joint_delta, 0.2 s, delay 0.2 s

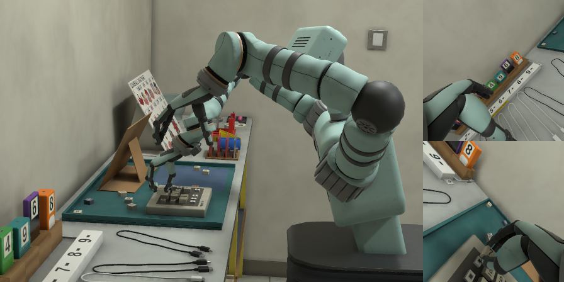R joints 131 60 -117 118 -135 62 -100, 555 -124 74, 1 0 -100, 100 2 1, 16, tips 13 26 104, 18 54 105, 4 54 105. L joints 52 129 -8 115 140 -81 54, 438 349 316, 0 0 -100, -100 0 0, 81, tips 13 10 103, 18 -89 104, 3 -90 105. Torso joints 136. Base. Camera 279 1694 616, 8 -97 -22, -100 -9 3

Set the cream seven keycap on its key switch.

R496503496512489503510485t500508498i500495499m500497499 B500500500
